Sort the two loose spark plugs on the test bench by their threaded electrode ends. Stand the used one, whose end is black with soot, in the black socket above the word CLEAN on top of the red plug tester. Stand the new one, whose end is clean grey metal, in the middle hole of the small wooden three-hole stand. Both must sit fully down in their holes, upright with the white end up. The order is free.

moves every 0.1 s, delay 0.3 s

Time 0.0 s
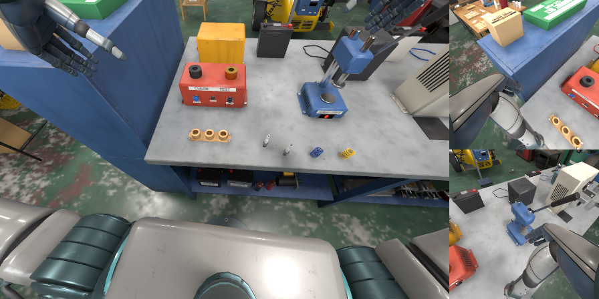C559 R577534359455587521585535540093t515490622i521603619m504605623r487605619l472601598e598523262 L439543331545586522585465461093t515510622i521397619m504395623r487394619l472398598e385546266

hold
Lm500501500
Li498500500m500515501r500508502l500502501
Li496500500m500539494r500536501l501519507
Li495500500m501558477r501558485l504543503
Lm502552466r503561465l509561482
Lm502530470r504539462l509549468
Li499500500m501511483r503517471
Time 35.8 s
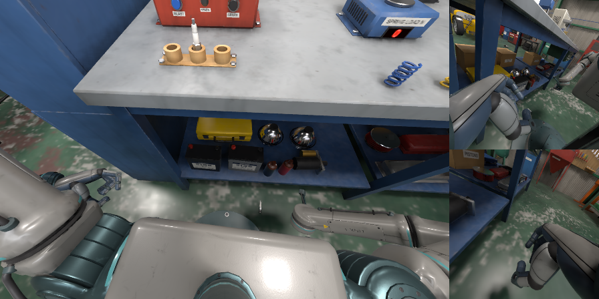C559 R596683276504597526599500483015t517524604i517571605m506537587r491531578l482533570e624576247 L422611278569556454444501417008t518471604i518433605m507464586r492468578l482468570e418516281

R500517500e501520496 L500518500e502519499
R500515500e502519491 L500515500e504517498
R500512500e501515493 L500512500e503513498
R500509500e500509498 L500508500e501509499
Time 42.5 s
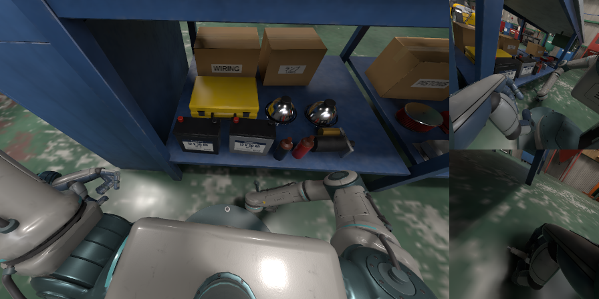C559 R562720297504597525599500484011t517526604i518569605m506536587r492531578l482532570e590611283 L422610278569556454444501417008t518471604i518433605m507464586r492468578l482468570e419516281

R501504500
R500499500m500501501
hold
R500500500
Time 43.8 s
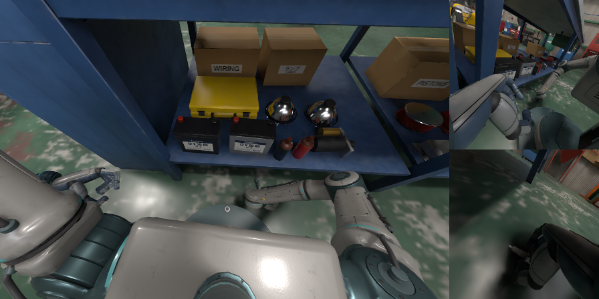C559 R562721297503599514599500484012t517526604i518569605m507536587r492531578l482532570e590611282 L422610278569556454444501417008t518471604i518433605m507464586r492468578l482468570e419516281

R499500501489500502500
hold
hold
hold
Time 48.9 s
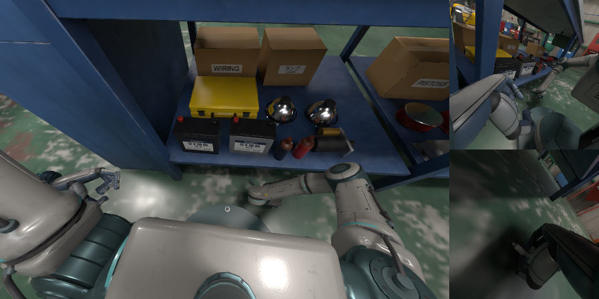C559 R564721295504599484596500528000t518536604i519558604m507533570r492529564l483531556e589606286 L422610278569556454444501417008t518471604i518433605m507464586r492468578l482468570e419516281

R502501498500484500500
R502501499500483500500
R502501499500484500500
R501501499501491500500
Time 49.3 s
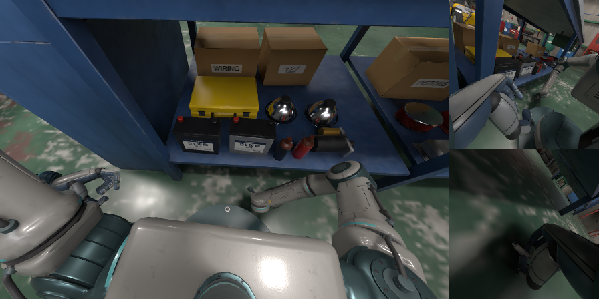C559 R565721294508599486587500550000t518536604i519558604m507533570r492529564l483531556e590604287 L422610278569556454444501417008t518471604i518433605m507464586r492468578l482468570e419516281

hold
R500500499500500500500
hold
hold
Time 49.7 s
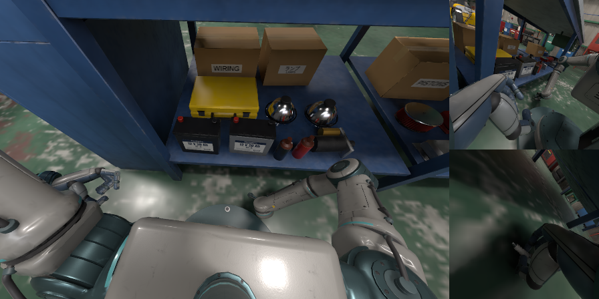C559 R566721294510599488576500565000t518536604i519558604m507533570r492529564l483531556e590603288 L422610278569556454444501417008t518471604i518433605m507464586r492468578l482468570e419516281

hold
Rt500502499i501496498
Rt500501500i500500499r500499500
Rt500498500i500502500r500499500
Rt500496500i499504501r500501500
Rt499490499i499510501m500500503r500501502l500500502
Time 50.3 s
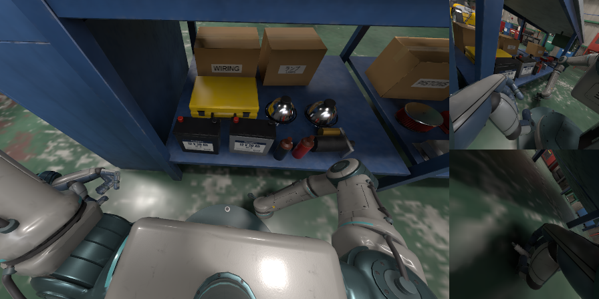C559 R566721294510599488576500565000t518536604i519558604m507533570r492529564l483531556e590603288 L422610278569556454444501417008t518471604i518433605m507464586r492468578l482468570e419516281

Rt499490500m500502506r499501505l500499506
Rt499495500i499506500m500501507r500500506l500500506
Ri500501500m500502509r499502509l499501507
Rt500502500m499502508l500501505
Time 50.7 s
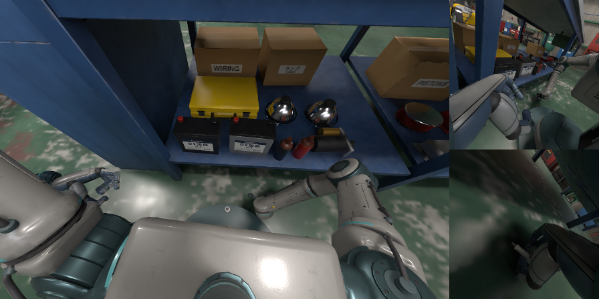C559 R566721294510599488576500565002t518531604i518563605m507533570r492529565l483531557e590603288 L422610278569556454444501417008t518471604i518433605m507464586r492468578l482468570e419516281

Ri500499500m499502508r499502506l500501507
R500499500497500497500
R500498500492500493500m500501503l500501502
R500497501489500491500m500501502l500501502
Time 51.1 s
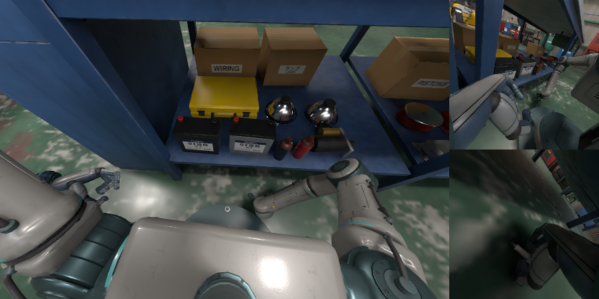C559 R566721294510599488576500565011t517526604i518569605m507535581r491530574l482532564e590603288 L422610278569556454444501417008t518471604i518433605m507464586r492468578l482468570e419516281

R500497501488500490500
R499498500487500489500
R499499500487500489500
R499499500487500489500l500500501
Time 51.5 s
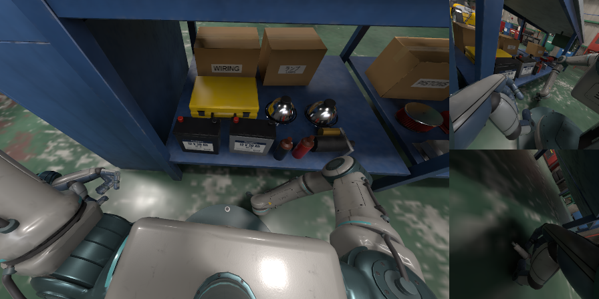C559 R566720293518596479576500565010t517527604i518569605m506536585r491531578l482532568e586603290 L422610278569556454444501417008t518471604i518433605m507464586r492468578l482468570e419516281

R499499500487500489500
R499499500488500490500
R500500500488500490500l500500501
R499500500490500492500
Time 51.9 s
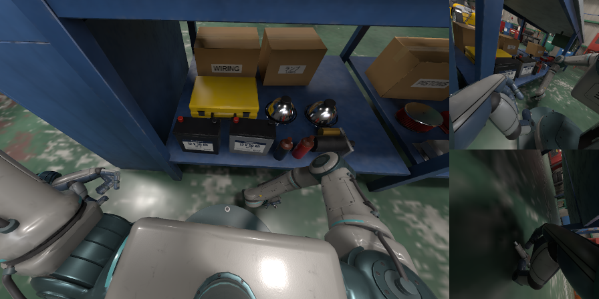C559 R566719293533586461576500565010t517527604i518569605m506536586r491531578l482532569e577604294 L422610278569556454444501417008t518471604i518433605m507464586r492468578l482468570e419516281

hold
hold
hold
hold
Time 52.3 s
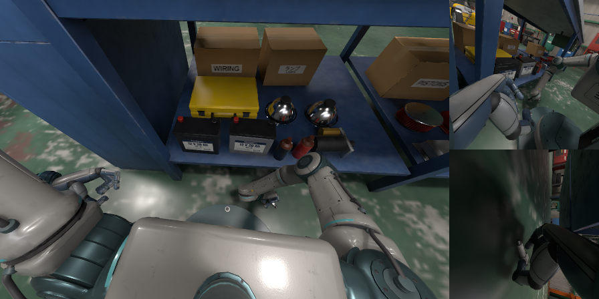C559 R567719292544573448576500565010t517527604i518569605m506536586r491531578l482532570e568607295 L422610278569556454444501417008t518471604i518433605m507464586r492468578l482468570e419516281

hold
R501500502500499500500
R501500503500497500500
R501501503
R501502502
R500503501
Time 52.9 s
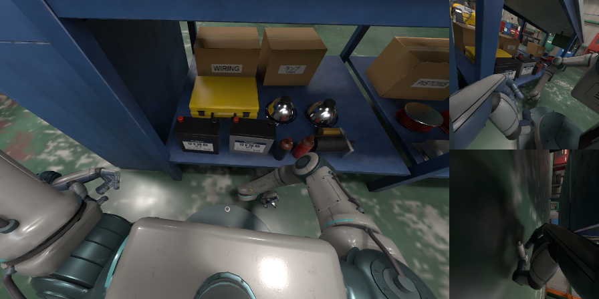C559 R567719293545572448575500566010t517527604i518569605m506536586r491531578l482532570e568607295 L422610278569556454444501417008t518471604i518433605m507464586r492468578l482468570e419516281

R500503500
R500504499
R500504500
R500504500
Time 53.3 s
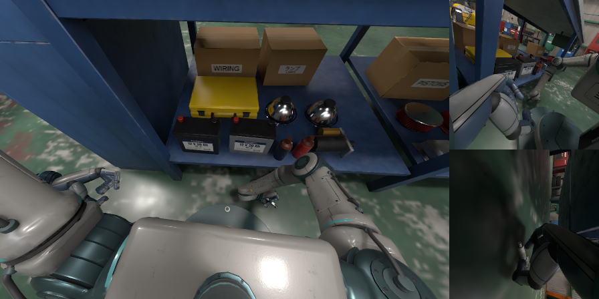C559 R567720294546572448574500567010t517527604i518569605m506536586r491531578l482532570e567608295 L422610278569556454444501417008t518471604i518433605m507464586r492468578l482468570e419516281

R500500500
hold
hold
hold
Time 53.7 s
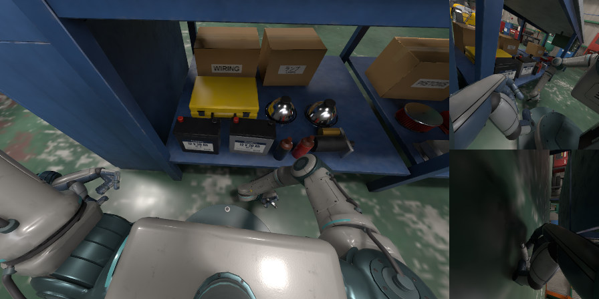C559 R567721294546572448575500567010t517527604i517568605m506536586r491531578l482532570e567609295 L422610279569556454444501417008t518471604i518433605m507464586r492468578l482468570e419516281

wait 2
Rt500505500i500495500
hold
R499500500i501495499
Ri501494499
hold
Rt501501500i501495499
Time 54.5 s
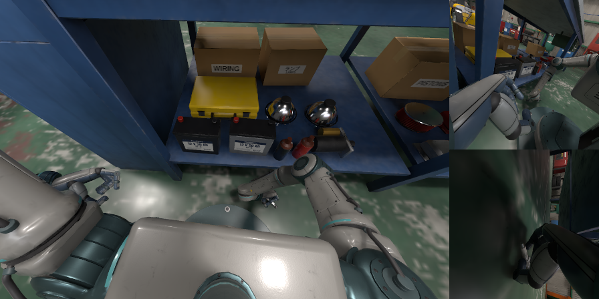C559 R567720294546572448574500567006t517530604i518566606m506536586r491531578l482532570e567609295 L422610278569556454444501417008t518471604i518433605m507464586r492468578l482468570e419516281

R500500500t501502500i501495499
Rt500503500i501495499
Rt500504499i501495498
Rt500501498i500498498
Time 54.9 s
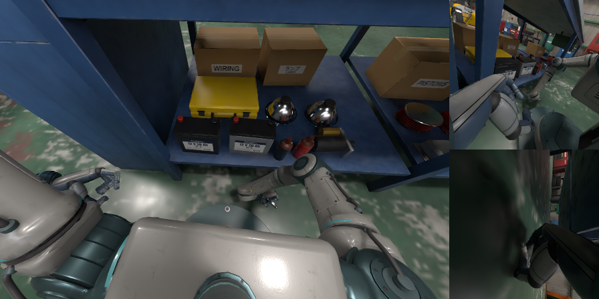C559 R567720294546572448574500567002t517533604i518561605m506536586r491531578l482532570e567609295 L422610278569556454444501417008t518471604i518433605m507464586r492468578l482468570e419516281

Rt501503497i501495496m500499497r500499496l501500498
Rt501504497m500498496l501499496
Rt500502499i500497499m500498496r501499496
Rm500498496r500499496l501499496
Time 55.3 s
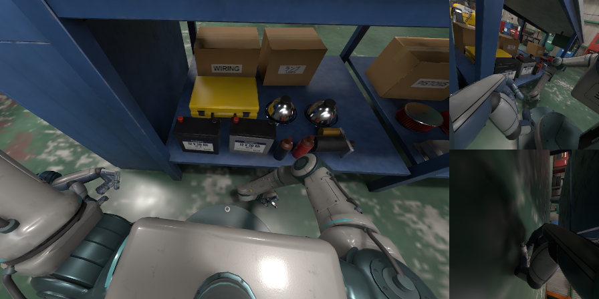C559 R567720294546572448574500567000t518534604i519558604m506536586r491531578l482532570e567608295 L422610278569556454444501417008t518471604i518433605m507464586r492468578l482468570e419516281

Rm501498496r500499496l501499496
Rm501499496r500499496
Rm500499496r500499496l501500497
Rm500499496r500499496
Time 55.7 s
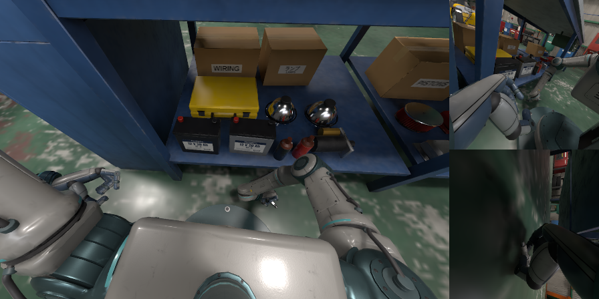C559 R567720294546572448574500567000t518535604i519558604m506534582r492530574l483531565e567609295 L422610278569556454444501417008t518471604i518433605m507464586r492468578l482468570e419516281

hold
Rm500500497r500500497
hold
hold
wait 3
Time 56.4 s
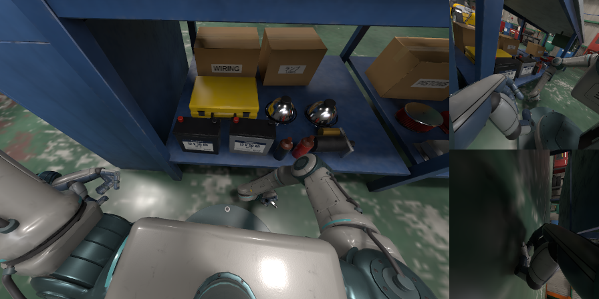C559 R567720294546572448574500567000t518535604i519558604m507533574r492529569l483531560e567609295 L422610278569556454444501417008t518471604i518433605m507464586r492468578l482468570e419516281

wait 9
R500499500
R500498500
R501496500
R501495500
R500495500
R500494500
R500496500
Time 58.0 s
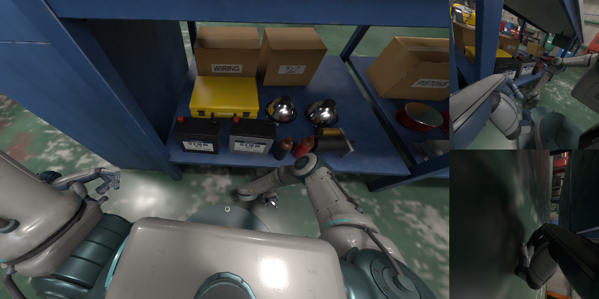C559 R567719294546572448574500567000t518535604i519558604m507533574r492529569l483531560e567608295 L422610278569556454444501417008t518471604i518433605m507464586r492468578l482468570e419516281

hold
hold
hold
R502492498502503500500
